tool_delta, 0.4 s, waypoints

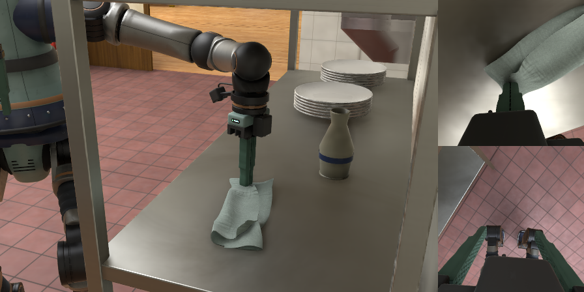R -413 259 787, 0 100 0, -98 0 -20, 80. L 52 417 835, -2 100 -2, -63 -3 -78, 0. Camera 432, 0 38 92, 100 0 0

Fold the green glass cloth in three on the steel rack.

R500500500500500500500 L500488504501500500536
